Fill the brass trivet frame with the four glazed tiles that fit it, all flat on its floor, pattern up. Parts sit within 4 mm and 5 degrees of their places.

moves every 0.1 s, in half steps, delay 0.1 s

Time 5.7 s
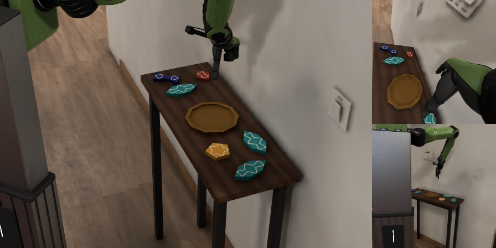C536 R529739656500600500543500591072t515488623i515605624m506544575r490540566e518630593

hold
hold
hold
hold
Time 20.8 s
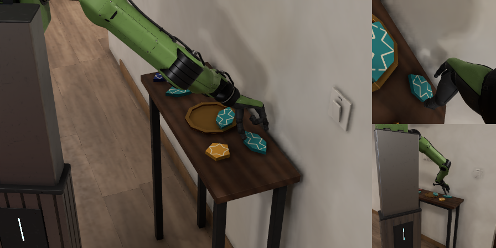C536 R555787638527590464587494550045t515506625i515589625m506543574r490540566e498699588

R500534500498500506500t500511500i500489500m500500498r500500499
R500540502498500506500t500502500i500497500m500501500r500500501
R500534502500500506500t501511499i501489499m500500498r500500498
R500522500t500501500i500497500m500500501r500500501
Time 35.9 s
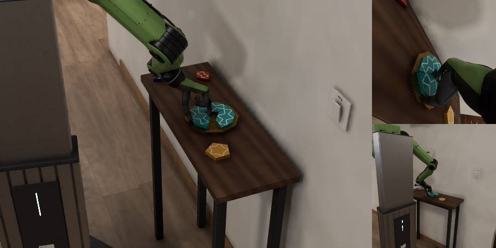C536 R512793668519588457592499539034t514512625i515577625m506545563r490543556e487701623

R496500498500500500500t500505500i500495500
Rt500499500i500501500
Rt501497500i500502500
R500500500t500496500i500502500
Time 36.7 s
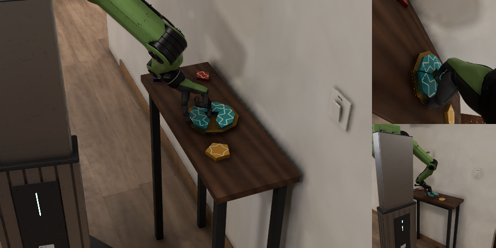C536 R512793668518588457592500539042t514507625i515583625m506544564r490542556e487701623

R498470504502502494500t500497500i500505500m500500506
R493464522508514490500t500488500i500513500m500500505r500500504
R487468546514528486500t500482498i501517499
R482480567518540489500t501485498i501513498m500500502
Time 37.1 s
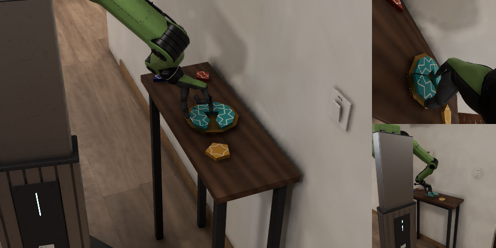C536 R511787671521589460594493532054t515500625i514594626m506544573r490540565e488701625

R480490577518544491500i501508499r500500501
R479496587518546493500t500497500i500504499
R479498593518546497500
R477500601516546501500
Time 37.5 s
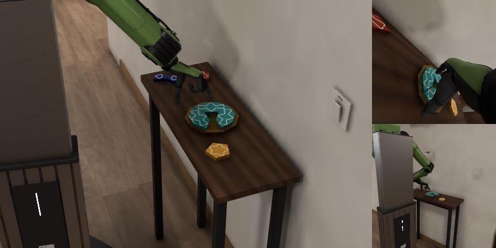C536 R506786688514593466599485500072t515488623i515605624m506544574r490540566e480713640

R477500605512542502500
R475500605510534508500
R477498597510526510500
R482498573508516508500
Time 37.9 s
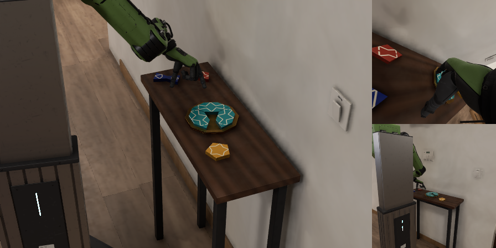C536 R501786710502596472595489471071t515488623i515606624m506544574r490540566e469718663

R491498546506508506500
R495498520
R498498506
hold
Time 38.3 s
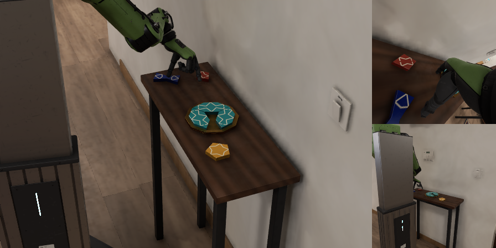C536 R499786718497597475594494465071t515488623i515606624m506544574r490540566e467717669

hold
hold
B500500503
R500500500 B500500516
B500500534
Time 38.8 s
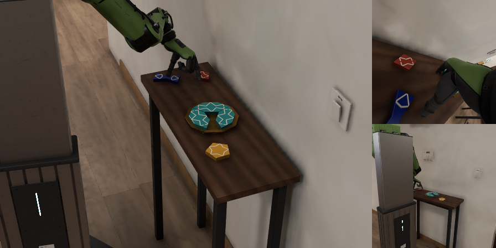C536 R498786719497597475594494466071t515488623i515606624m506544574r490540566e466717670

B500500547
R496498502 B500500548
B500500537
B500500518
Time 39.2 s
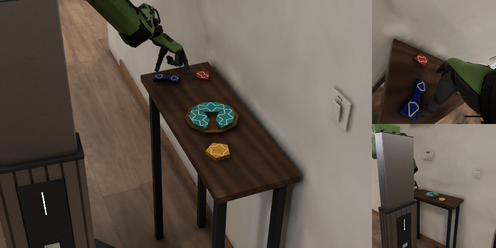C536 R486786731500597475597494476071t515488623i515606624m506544574r490540566e460717678

hold
R504502498
hold
hold
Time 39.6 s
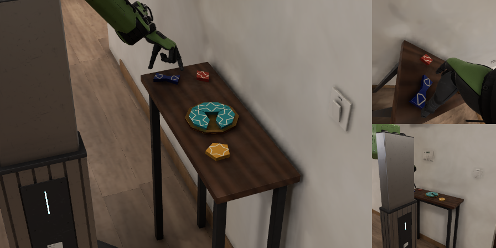C536 R483786734501597475598494479071t515488623i515606624m506544574r490540566e459717680

hold
hold
hold
hold
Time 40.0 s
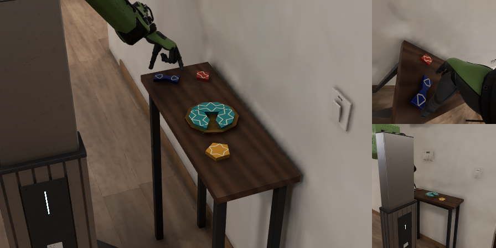C536 R483786734501597475598494479071t515488623i515606624m506544574r490540566e459717680

hold
hold
hold
hold
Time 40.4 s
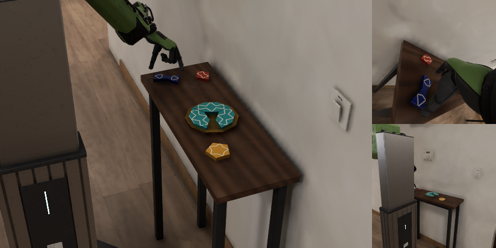C536 R483786734501597475598494479071t515488623i515606624m506544574r490540566e459717680

hold
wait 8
R500520500500500502500t500503501i500497501
R502538498502500504500
R502546498502500506500
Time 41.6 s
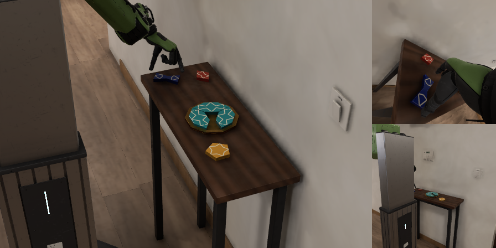C536 R483790734499597475598496479068t515490624i515603624m506544574r490540566e457718681

R500538500502500504500t500506501i500492501
R500524500502500504500i500492501
R500510500i500493500
Rt500505501i500494501
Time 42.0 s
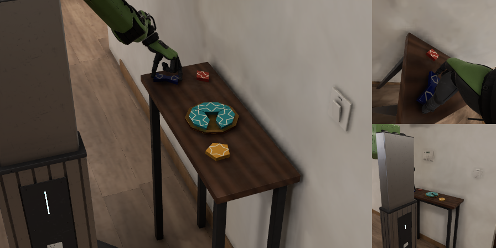C536 R483795734496597476598498479061t515494624i515597625m506544574r490540566e455718682

Rt501519503i501481502m500500497r500501498
Rt502534502i502468501r500500497
Rt502538500i502463499m500500497
Ri502463498m500500497r500500497
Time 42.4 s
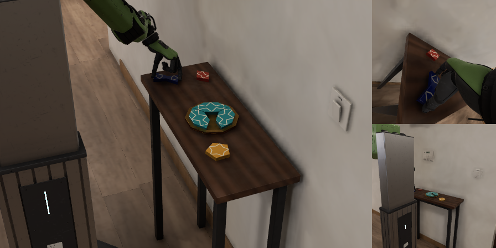C536 R483795734496597476598499479058t514496625i515596626m506544572r490540564e455718683

Rm500500497r500500497
R500498498t502533500i502465499m500500497
R500486498500498498500t503529501i502470500m500500497r500500497
R500472498500496496500t502526501i502473500m500500497
R502466498504480496500t501524502i501475501m500500497r500501497
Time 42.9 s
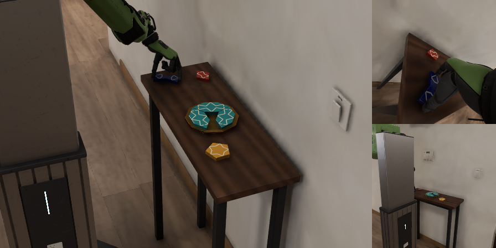C536 R483794734498597476598498480058t516496625i515596626m506544567r490540560e457718681

R504468494506464498500t500522502i501477501m500500497
R506478492508452500500t500521502i500479501r500501498
R504486494508446502500t500520502i501480501m500501498r500501499
R504492496506444502500r500501499
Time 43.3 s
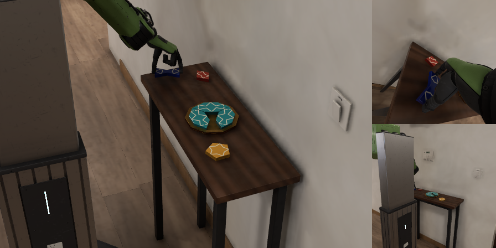C536 R484788733504598480600497502059t516496625i515595626m506544564r490541557e463718672

R504494496504444500500t500519502i501481502r500501499
R504496496502444500500r500501499
R504498494502446500500i500481501
R504498494500446500500
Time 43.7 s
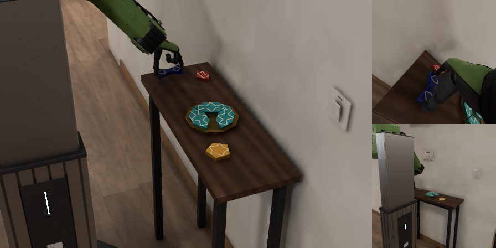C536 R486787732510598486591497542060t516496625i515596626m506545563r490543556e473714660

R504498496500444498500
R504500496498444498500
R504500494498446496500
R506500494498446496500
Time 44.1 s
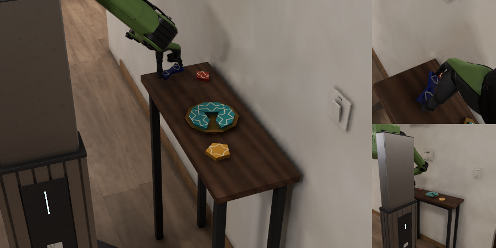C536 R487786731517598491564496577060t516495625i515595626m506545563r490543556e483705652

R506500494498444496500
R506500494498444496500
R506500492498446498500t499518502i501482502
R508500492500446498500
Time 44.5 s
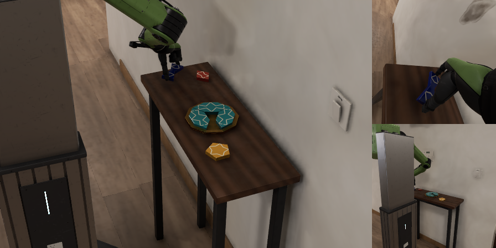C536 R489786731523597497528496596060t516495625i515595626m506545563r490543556e490697650

R510500492500446498500
R510498492502446500500
R512498490502450502500
R512496490502462502500
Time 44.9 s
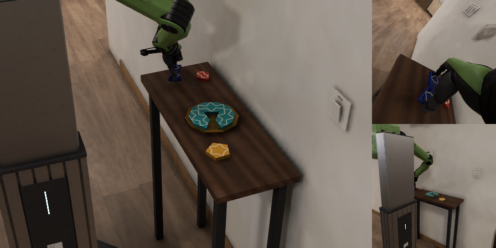C536 R490786730523597505494496600060t515496625i515596626m506545563r490543556e493691650

R510496492502476502500
R504496496
R502498498500496500500
R498498500
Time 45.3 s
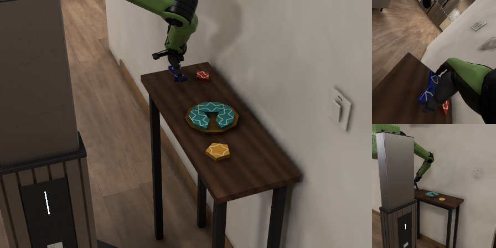C536 R493786728520597511474495597060t515496625i515596626m506545563r490543556e496687651

hold
B499500499
B492500494
B478500484
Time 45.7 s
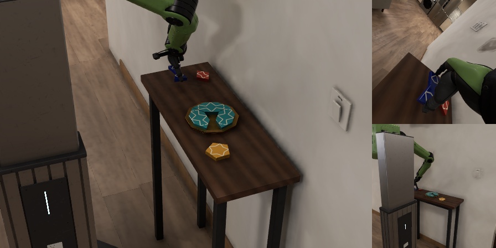C536 R493786728520597511474495596060t515496625i515596626m506545563r490543556e496686651

B462501472
B450502462
R506496488 B443502457
R502498494 B440502458
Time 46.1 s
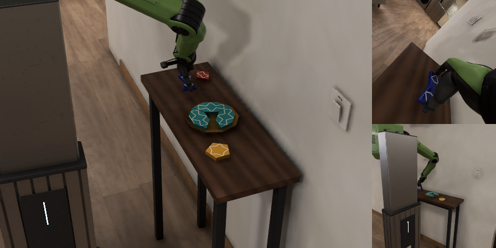C536 R504786708521597509481495598060t515496625i515596626m506545563r490543556e502686630

B443502460
B452502465
B465501474
B480501486
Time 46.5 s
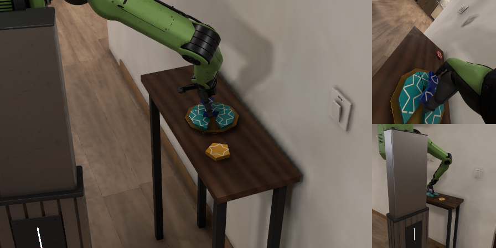C536 R522786667522597507493494600060t515496625i515596626m506545563r490543556e510686589

R496500508
Rt501518502
hold
hold
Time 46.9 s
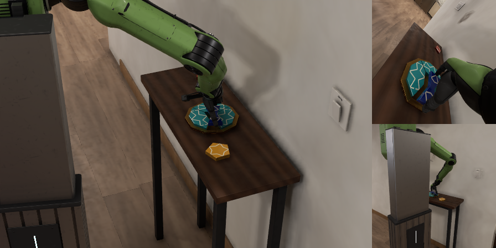C536 R523786663522597506495495600060t515496625i515596626m506545563r490543556e510686586

hold
hold
hold
R500500504
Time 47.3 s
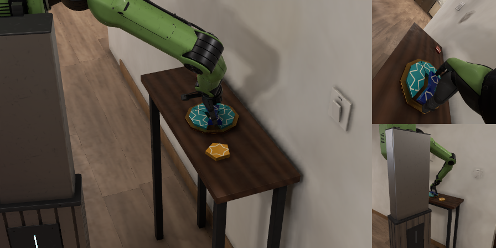C536 R523786662522597506495495600060t515496625i515596626m506545563r490543556e510686586

hold
hold
hold
hold
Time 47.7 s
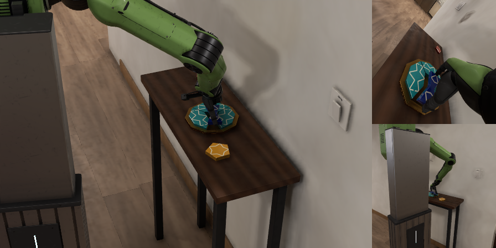C536 R523786663522597506495495600060t515496625i515596626m506545563r490543556e510686586

hold
hold
R498510500502498500500
R496520500504498498500
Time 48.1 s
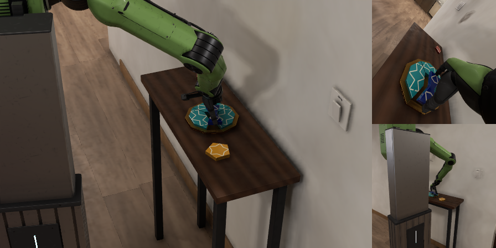C536 R523786663522597506495495600060t515496625i515596626m506545563r490543556e510686586

R496520500504498498500
R498514502504498498500
R500508504
R500504506
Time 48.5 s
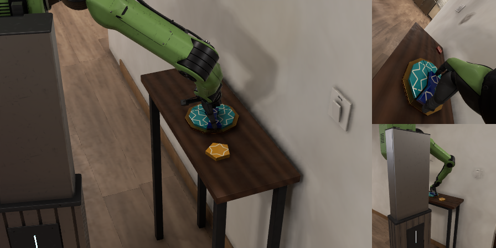C536 R523789663523597509493492599060t515496625i515596626m506545563r490543556e507692585

R498504506502500500500
R498506502
R500506500
R500506500t500514502i500486501
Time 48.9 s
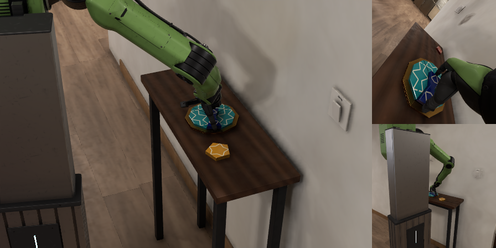C536 R523791664523597511493491599060t515496625i515596626m506545563r490543556e506694585

R500504500500500498500t500505501i500495501
R500502500t500499500i500501500
R500500500500500500500t500498500i500502500
Rt500498500i500502500
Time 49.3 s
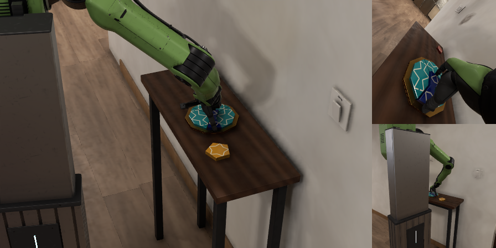C536 R523791664524596511493490599061t515495625i515597626m506545563r490543556e505695584

hold
Ri500503500m500499505r500498504
R500498500t500497499i500505499m500499506r500499505
R500484500498500502500t500495498i500505498m500500506r500499505
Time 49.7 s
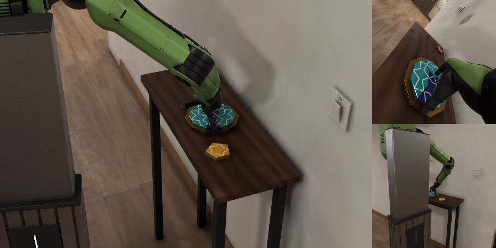C536 R523791664524597511493490599065t515493625i515601625m506544565r490542558e505695585

R498464502494500502500m500500506r500499506
R496434504486500500500t500497499m500500505r500499505
R486418508478498495500m500499504r500499504
R464430511480494487500i500501500m500500502
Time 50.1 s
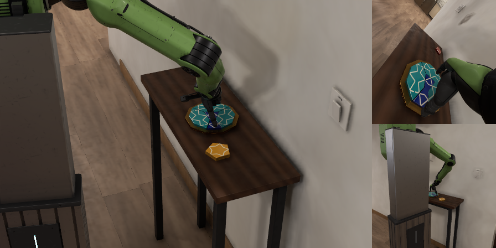C536 R522782664524597505493497600071t515488623i515605624m506544573r490540565e514678590

R450454512487490482500
R456468509493492484500
R470476505496494490500
R486488500
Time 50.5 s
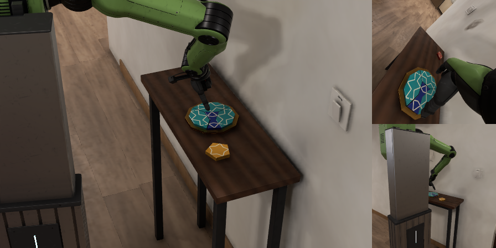C536 R514772666534594498488507599072t515488623i515606624m506544574r490540566e517670597

R496496500
hold
hold
hold
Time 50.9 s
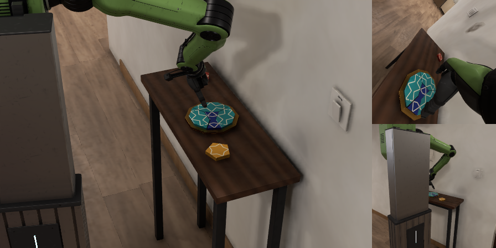C536 R513771666535594497487508599072t515487623i515606624m506544574r490540566e518669597

R500500498500500500500
hold
R500500500
hold
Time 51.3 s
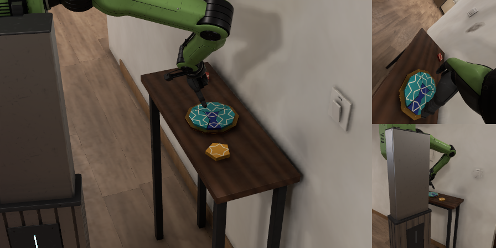C536 R513772666535594497487508599072t515487623i515606624m506544574r490540566e518669597

hold
hold
hold
hold
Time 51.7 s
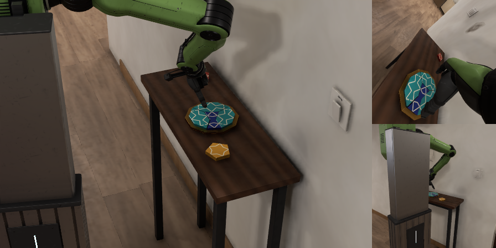C536 R513771666535594497487508599072t515487623i515606624m506544574r490540566e518669597

hold
hold
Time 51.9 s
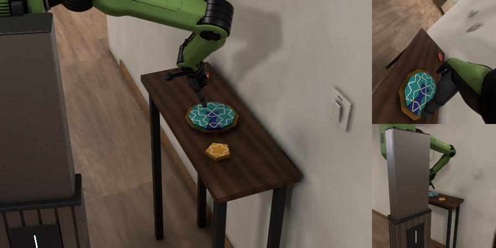C536 R513772666535594497487508599072t515487623i515606624m506544574r490540566e518669597

hold
hold
hold
hold
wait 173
done
